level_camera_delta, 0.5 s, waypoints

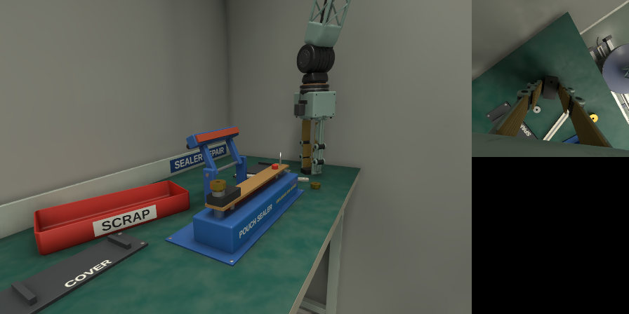R 249 230 830, 0 100 0, 29 0 -96, 48. Camera 257, -1 23 97, 100 3 0

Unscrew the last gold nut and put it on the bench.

R481441452500523500500
